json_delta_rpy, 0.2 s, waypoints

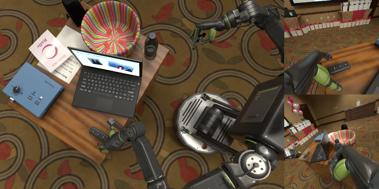R 435 -69 255, -7 81 -58, 100 9 0, 0, tips 21 45 80, 17 48 124, 6 43 74, -10 40 67, -22 38 60. L 552 466 68, 52 3 -85, 6 -100 0, 95, tips 15 9 124, 23 -100 125, 6 -103 125, -10 -40 67, -21 -39 60. Camera 436 320 970, 9 -14 -99, -83 -56 0

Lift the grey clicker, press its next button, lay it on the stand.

{"right": {"position": {"x": 0.0, "y": 0.0, "z": 0.1}, "thumb": {"thumb_x": -0.1, "thumb_y": -0.1, "thumb_z": -0.1}, "index": {"index_x": -0.4, "index_y": 0.6, "index_z": 0.3}, "middle": {"middle_x": -0.1, "middle_y": -0.3, "middle_z": 0.4}, "ring": {"ring_x": 0.0, "ring_y": 0.0, "ring_z": -0.1}, "little": {"little_x": 0.2, "little_y": -0.2, "little_z": 0.7}}, "left": {"position": {"x": 8.9, "y": 6.0, "z": -7.1}, "rotation": {"roll": 0.0, "pitch": 0.0, "yaw": -0.1}, "grip": 0.86, "thumb": {"thumb_x": 0.0, "thumb_y": -6.4, "thumb_z": 0.4}, "index": {"index_x": 0.5, "index_y": 5.4, "index_z": -0.2}, "middle": {"middle_x": 0.0, "middle_y": 8.4, "middle_z": 0.0}, "ring": {"ring_x": -0.1, "ring_y": -0.2, "ring_z": -0.2}, "little": {"little_x": 0.3, "little_y": 0.1, "little_z": 0.1}}}
